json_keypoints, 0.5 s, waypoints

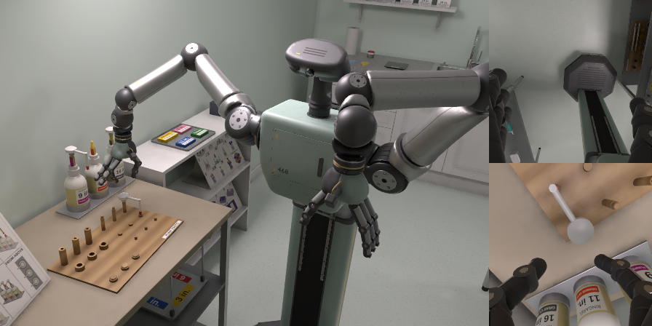R 204 -680 150, 3 -1 -100, 97 -25 4, 52, tips 0 -35 145, 23 102 129, 0 34 147, -23 100 131. L 425 233 420, 0 0 -100, 0 -100 0, 126, tips 0 76 145, 23 -74 147, 0 -74 147, -23 -74 147. Base. Camera 1174 481 940, -75 -49 -44, -56 82 5
{"right": {"points": [199.7, -678.1, 270.2, 169.3, -670.5, 149.0, 238.5, -688.8, 151.6], "thumb": [0.0, -35.5, 144.9], "index": [23.0, 102.5, 129.1], "middle": [0.0, 33.7, 146.9], "ring": [-23.0, 100.3, 131.2]}, "left": {"points": [425.4, 233.1, 540.3, 425.2, 160.1, 420.3, 425.0, 306.2, 420.3], "thumb": [0.0, 75.7, 144.9], "index": [23.0, -74.0, 146.6], "middle": [0.0, -74.0, 146.6], "ring": [-23.0, -74.0, 146.6]}, "base": [0.0, 0.0, 0.000]}

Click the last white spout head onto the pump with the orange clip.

{"right": {"points": [221.7, -667.9, 236.8, 191.6, -660.5, 115.4, 260.8, -678.6, 118.3], "thumb": [0.0, -35.8, 144.9], "index": [23.0, 102.3, 129.6], "ring": [-23.0, 103.7, 127.9]}, "left": {"points": [424.9, 233.5, 540.4, 424.8, 160.3, 420.4, 424.6, 306.4, 420.3]}}
